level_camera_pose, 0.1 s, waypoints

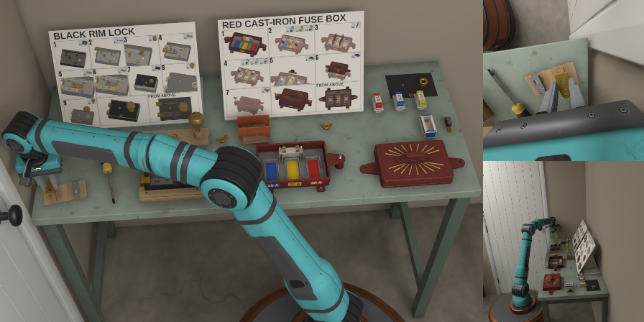R -583 1463 1089, 1 100 1, -99 2 -14, 21. Camera 1521, -3 78 62, 100 4 0
R354866522501600501401502486021

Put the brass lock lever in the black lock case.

R354865522502600501401502486000
